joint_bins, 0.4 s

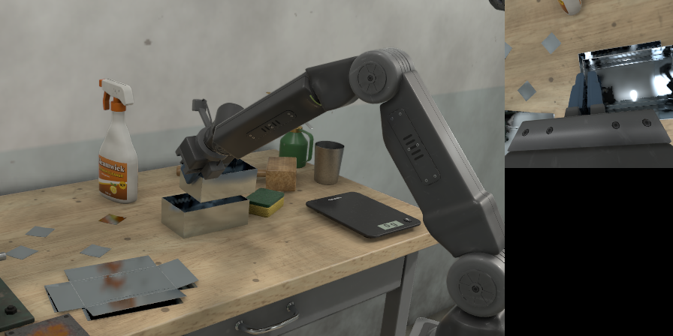R joints 11 33 93 -43 17 -125, 586 -186 133, 60 -32 -73, -47 -88 0, 3. Camera -28 902 564, 38 -87 -31, -90 -42 7

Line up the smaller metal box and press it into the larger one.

127 152 89 173 149 85 1
